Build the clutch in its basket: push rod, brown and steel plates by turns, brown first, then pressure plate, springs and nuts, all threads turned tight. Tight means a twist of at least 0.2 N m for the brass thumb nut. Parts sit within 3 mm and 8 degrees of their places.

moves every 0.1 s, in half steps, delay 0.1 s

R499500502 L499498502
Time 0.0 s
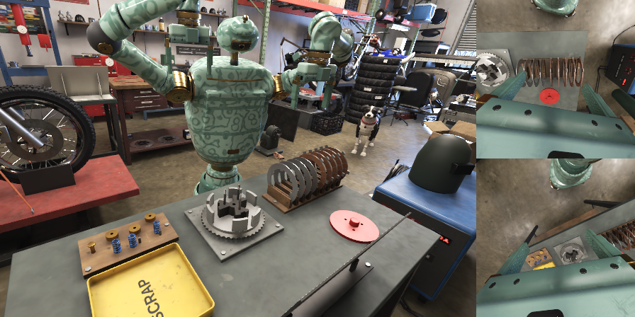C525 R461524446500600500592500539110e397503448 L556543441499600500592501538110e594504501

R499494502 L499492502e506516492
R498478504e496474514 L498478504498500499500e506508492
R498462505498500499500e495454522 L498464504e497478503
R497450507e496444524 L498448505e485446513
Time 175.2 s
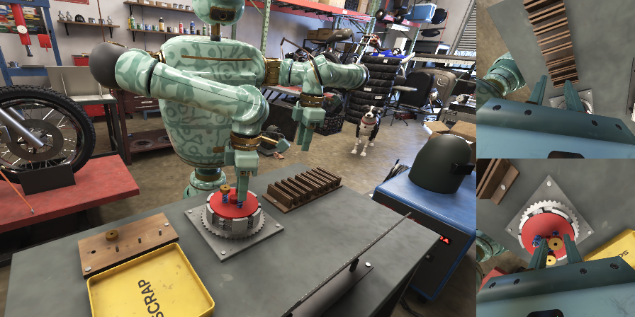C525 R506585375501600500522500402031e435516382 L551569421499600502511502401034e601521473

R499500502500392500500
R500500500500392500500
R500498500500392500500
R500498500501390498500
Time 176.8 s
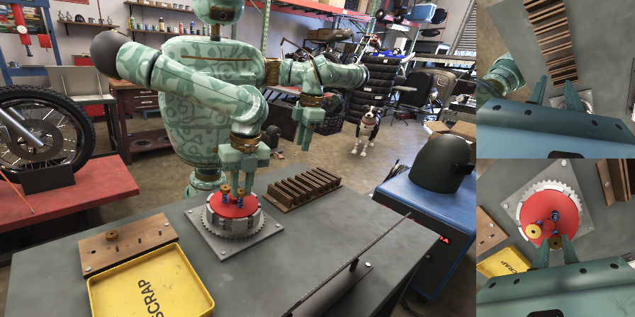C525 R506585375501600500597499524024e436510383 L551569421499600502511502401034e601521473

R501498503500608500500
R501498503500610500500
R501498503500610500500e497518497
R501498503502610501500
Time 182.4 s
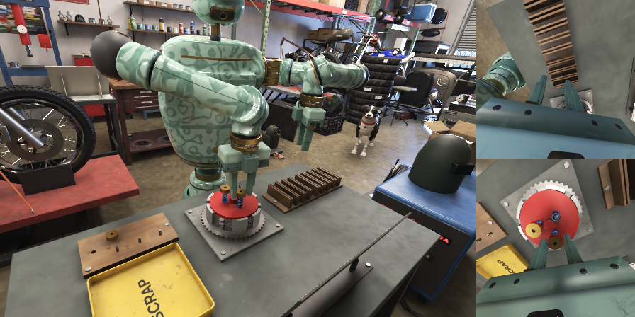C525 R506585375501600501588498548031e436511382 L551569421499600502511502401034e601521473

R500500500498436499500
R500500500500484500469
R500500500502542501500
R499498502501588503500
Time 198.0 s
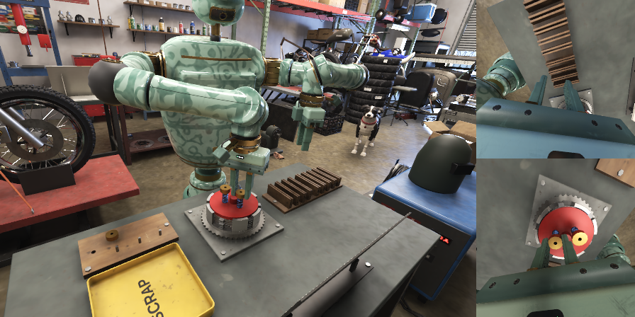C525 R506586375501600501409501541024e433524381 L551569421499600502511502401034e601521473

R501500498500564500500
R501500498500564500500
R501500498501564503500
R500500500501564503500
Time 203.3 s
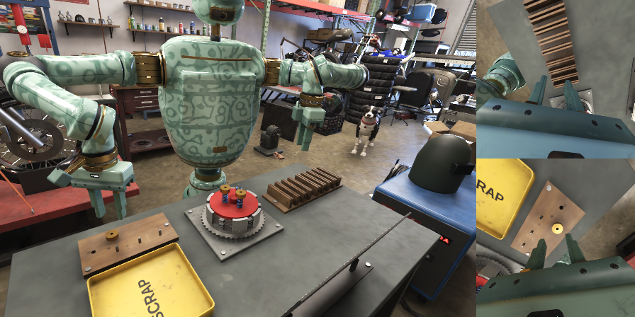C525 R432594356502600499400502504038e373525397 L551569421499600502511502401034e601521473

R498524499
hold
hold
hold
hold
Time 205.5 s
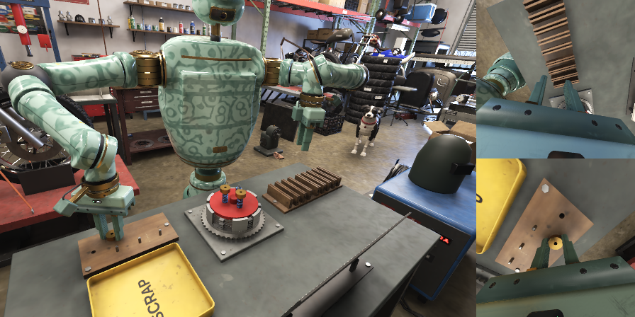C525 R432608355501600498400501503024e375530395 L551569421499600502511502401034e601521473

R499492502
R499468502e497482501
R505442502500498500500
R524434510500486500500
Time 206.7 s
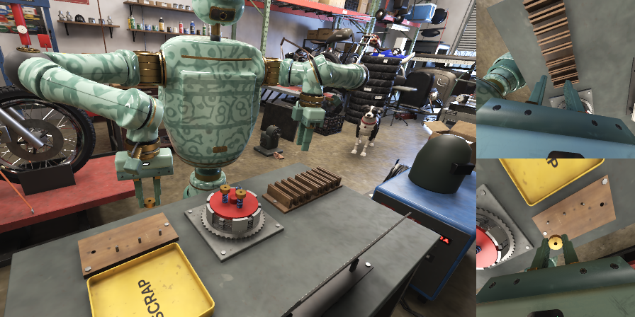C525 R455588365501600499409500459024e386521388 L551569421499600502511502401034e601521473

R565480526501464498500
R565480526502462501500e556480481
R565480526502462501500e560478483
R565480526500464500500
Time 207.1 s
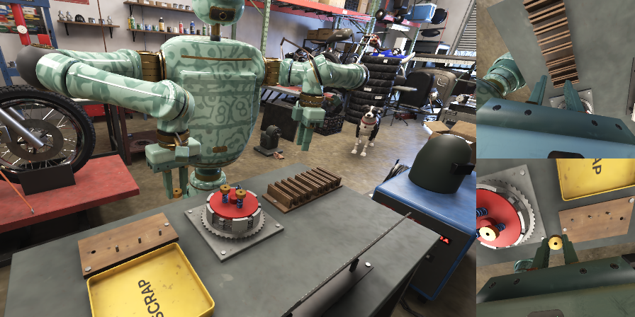C525 R469584370501600499424500435024e398518384 L551569421499600502511502401034e601521473

R565480526500464500500
R564480528500464500500
R564484528500464500500
R565490526501464498500
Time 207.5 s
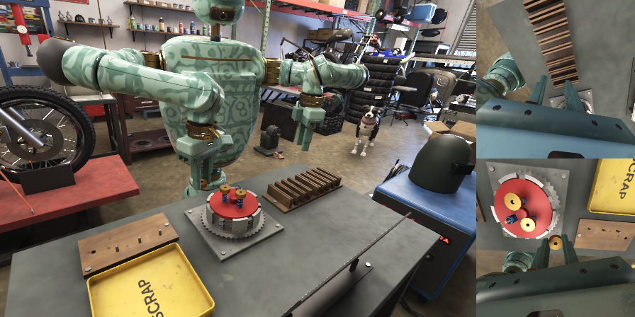C525 R483580376500600500445500416024e411515381 L551569421499600502511502401034e601521473

R567494527501462498500
R565496526500464500500
R561500525500466500500
R544510519500476500500
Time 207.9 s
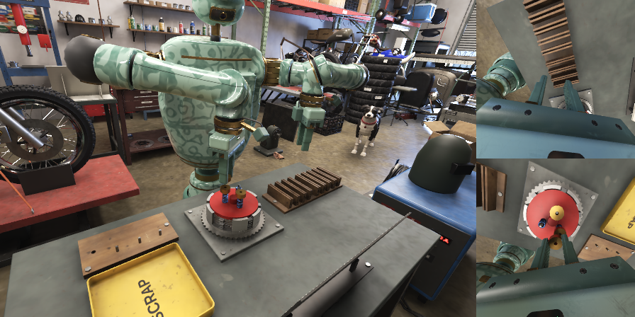C525 R498579382500600500470500404024e426513381 L551569421499600502511502401034e601521473

R526518511499486497500
R511512505499494497500
R503504503500498500500
hold
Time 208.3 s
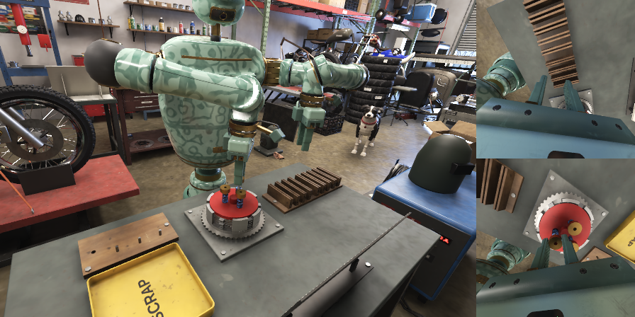C525 R505581385500600500483500401024e433515381 L551569421499600502511502401034e601521473

hold
hold
hold
R497498501
R496498500
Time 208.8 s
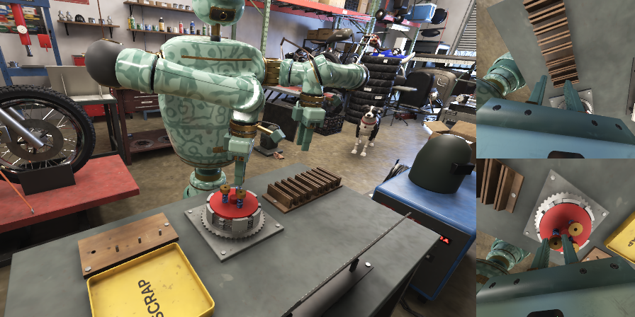C525 R505582385500600500483500401024e433515381 L551569421499600502511502401034e601521473

hold
hold
hold
R504502502499500497500
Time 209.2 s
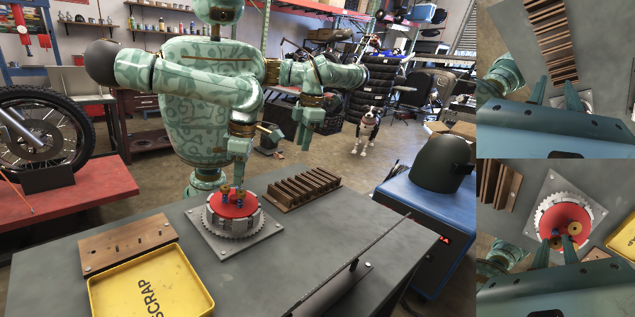C525 R504581385500600500483500401024e432515381 L551569421499600502511502401034e601521473

R504506502
R501510503
R501510503
R501510503
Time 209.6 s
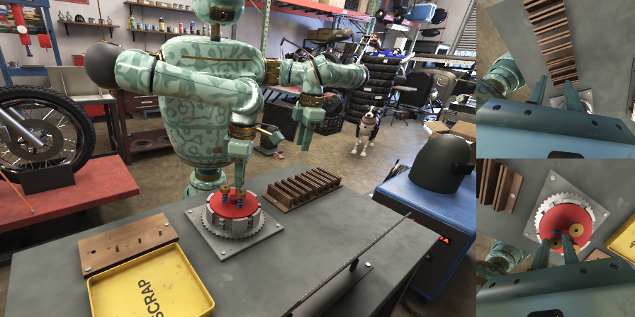C525 R505583385501600500483500401024e432516381 L551569421499600502511502401034e601521473

R500508500500506500500
R500504500500540500500
R500502500500578500500
R500502500501596498500
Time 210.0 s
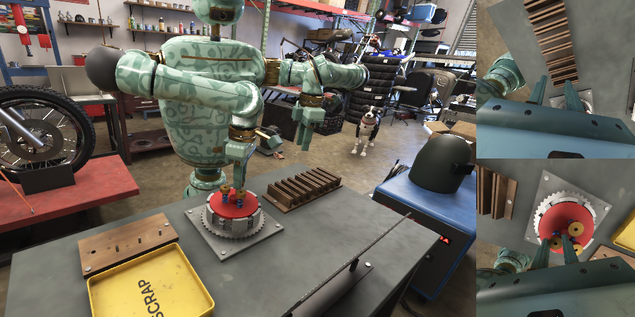C525 R505585385501600499463500407024e433517381 L551569421499600502511502401034e601521473

R500502500501600498500
R502502501501600498500
R502502501501600498500
R501502503501598498500
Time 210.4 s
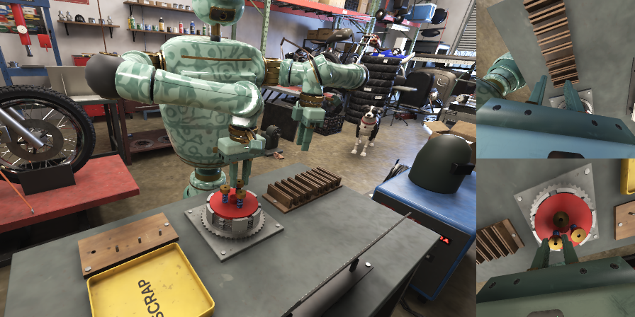C525 R505585385501600499410500456024e432521381 L551569421499600502511502401034e601521473

R501502503501598498500
R502502501501600498500
R502502501501600498500
R502502501501598498500
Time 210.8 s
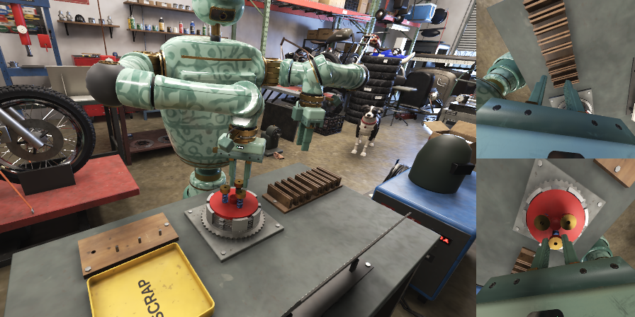C525 R505585385500600499404501529024e432525381 L551569421499600502511502401034e601521473

R502502501502598496500
R502502501502600496500
R502502501499600497500
R502502501499600497500
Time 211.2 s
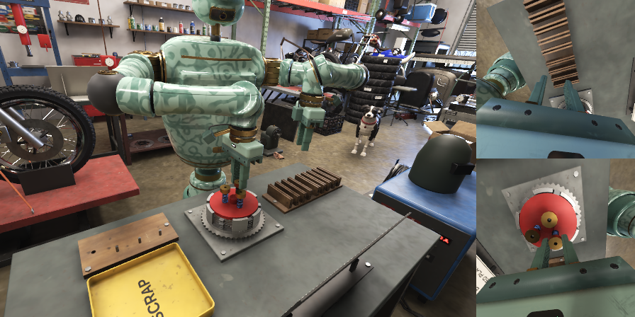C525 R504585385501600500449501586024e431529381 L551569421499600502511502401034e601521473

R504502502501592498500
R504502502501558498500
hold
hold
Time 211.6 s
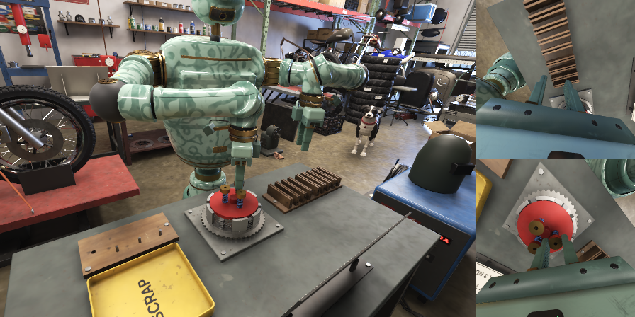C525 R504585385501600500500500600024e432534381 L550569421499600502511502401034e601521473

hold
R500500500500500500500
hold
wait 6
R502500501499454497510
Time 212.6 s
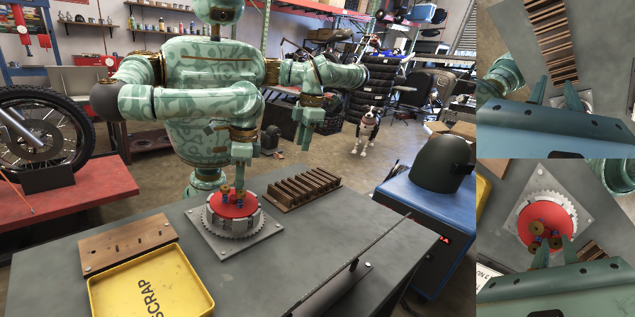C525 R504585385500600500500500600024e432534381 L551569421499600502511502401034e601521473

R502502501499408497507
R502502501500392500500
R500498500499392502500
R499498502499392502500
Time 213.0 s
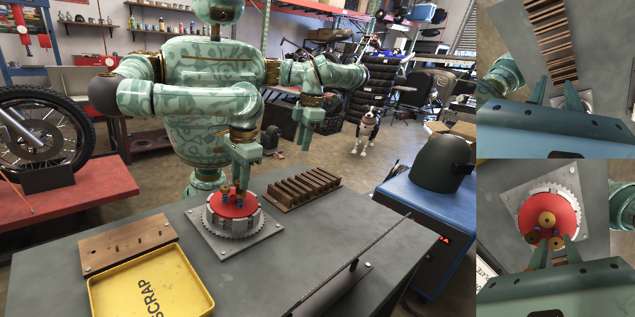C525 R505585385501600500440501580031e431530381 L551569421499600502511502401034e601521473

R499498502500392500500
R500498500498392499500
R498498499498392499500
R499500502500390500500
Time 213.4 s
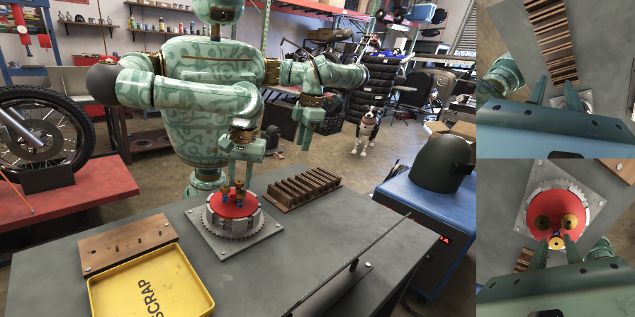C525 R505585385501600499401501511031e432525381 L551569421499600502511502401034e601521473

R499500502499390502500
R500498500497392501500
R500498500498392499500
R499498502500390500500
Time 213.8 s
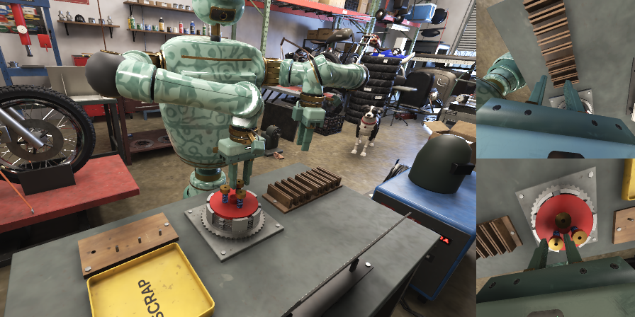C525 R505585385501600499425500434031e432520381 L551569421499600502511502401034e601521473

R499498502500392500500
R500498500500392500500
R499500502499390502500
R499500502497392501500
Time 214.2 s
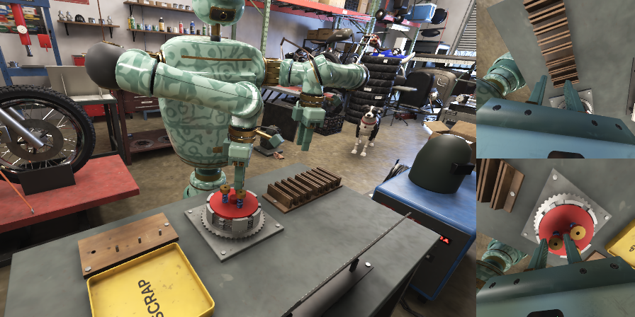C525 R505585385501600500497500400031e433516381 L551569421499600502511502401034e601521473

R500498500500392500500
R500498500500390500500
R500498500500392500500
R499500502500392500500
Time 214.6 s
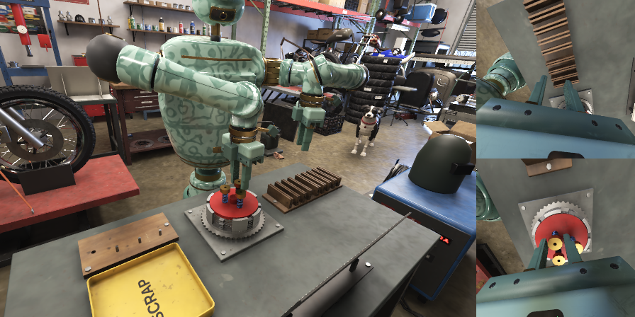C525 R505585385501600499571499430031e434512382 L551569421499600502511502401034e601521473

R499498502498392499500
R499498502497390501500
R499500502499390502500
R500500500500392500500
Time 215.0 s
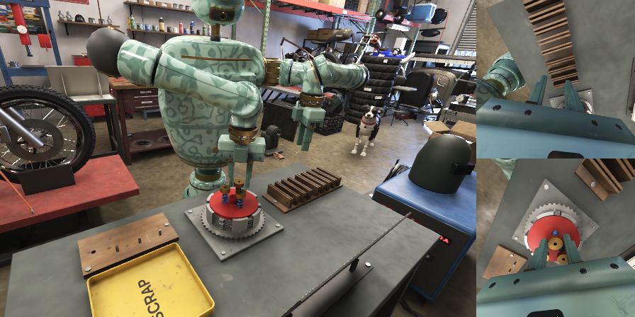C525 R505585386501600499600499505031e434509382 L551569421499600502511502401034e601521473

R498498499500392500500
R500498500499392502500
R500500500497398501500
R499500502500436500500
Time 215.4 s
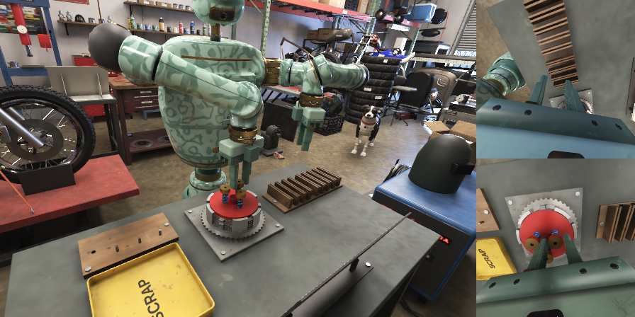C525 R505585385501600499565500576031e435507383 L551569421499600502511502401034e601521473

R499498502500486500469
R500498500500542500500
R500498500500586500500
R499498502501606498500
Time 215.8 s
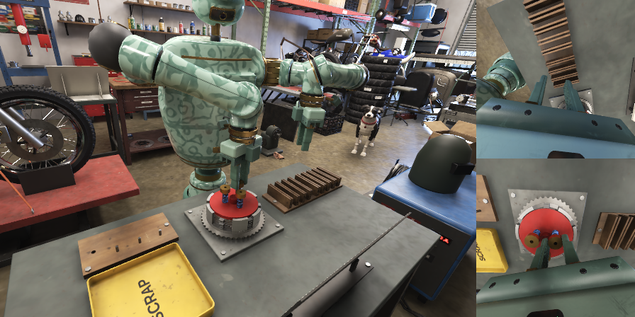C525 R505585385501600499568500573025e435507383 L551569421499600502511502401034e601521473

R499498502501610498500
R501498503503610499500
R501498503503610499500
R501498503501610498500
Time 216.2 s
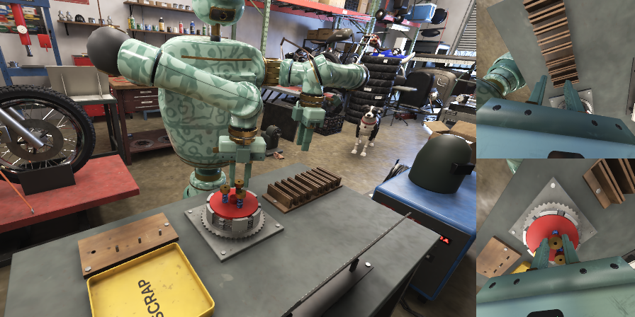C525 R505585385501600500600499499025e435509383 L551569421499600502511502401034e601521473

R501500503501608498500
R501498503501608498500
R502498501501610498500
R502498501501610498500
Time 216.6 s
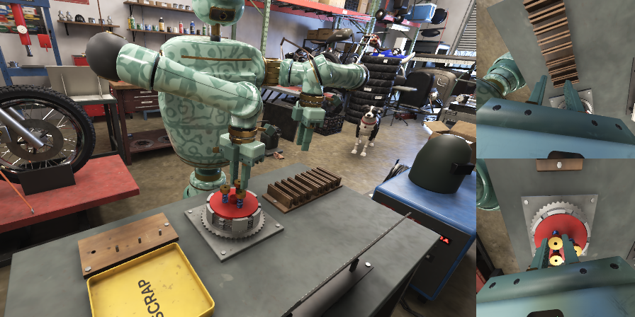C525 R505585385501600500568499427025e434511382 L551569421499600502511502401034e601521473

R502500501500610500500
R502500501501608498500e497522497
R502500501501608498500
R502500501501608498500
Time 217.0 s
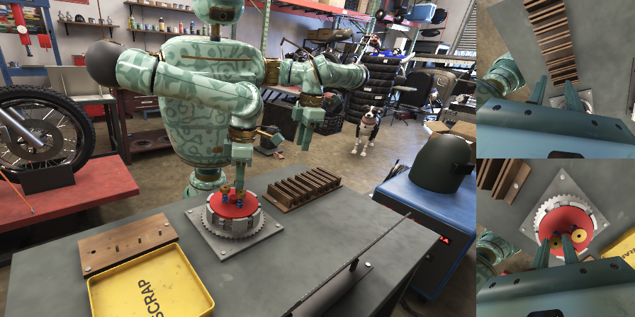C525 R505585385501600499492500400024e433515381 L551569421499600502511502401034e601521473

R502500501501610498500
R502500501501610498500
R502500501501610498500
R502500501501608498500
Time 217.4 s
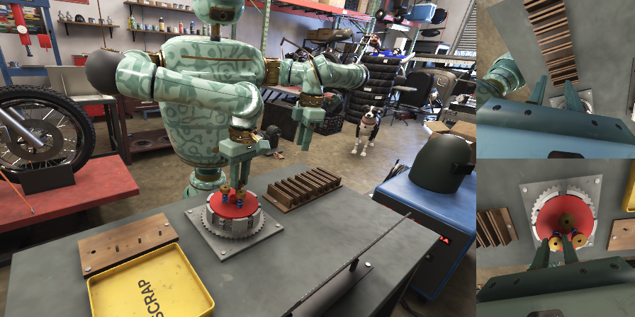C525 R505585385501600499421500438024e433519381 L551569421499600502511502401034e601521473

R502500501501608498500
R502500501501610498500
R502500501501610498500
R502500501501608498500
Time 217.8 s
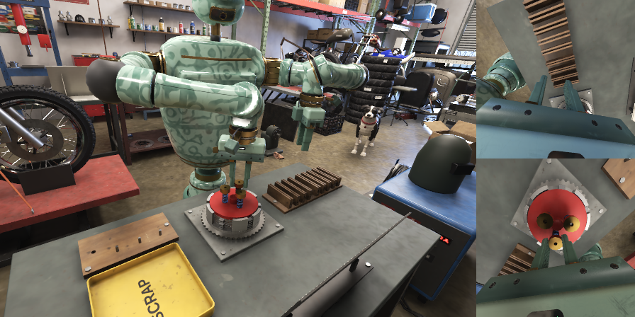C525 R505585385500600499401500516024e432523381 L551569421499600502511502401034e601521473

R502500501499610497500
R502500501499610497500
R502500501500610496500
R502500501500608496500
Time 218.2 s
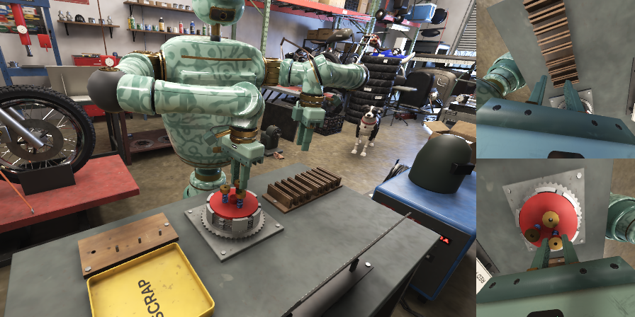C525 R505585385500600499444500583024e432528381 L551569421499600502511502401034e601521473

R502500501499602497500
R502500501501564498500
hold
hold
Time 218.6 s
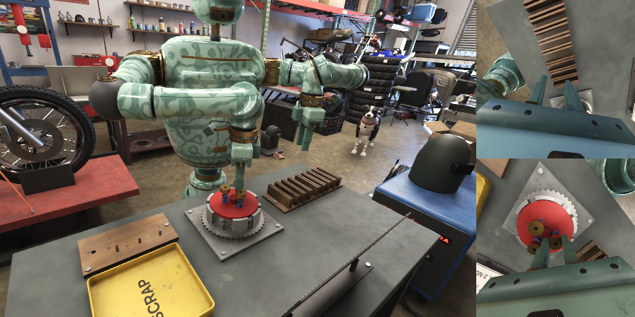C525 R505585385501600500500500600024e432533381 L551569421499600502511502401034e601521473

hold
R502500501499454497510
R502500501499408497507
R502500501498392499500
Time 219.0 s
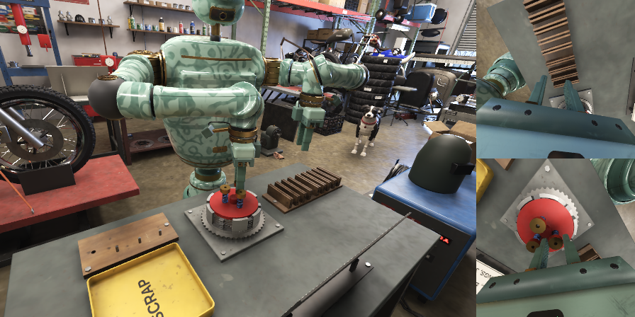C525 R505585385501600499477501597034e431532381 L551569421499600502511502401034e601521473

R500498500497390501500
R500498500499390502500
R499498502500392500500
R499498502500392500500
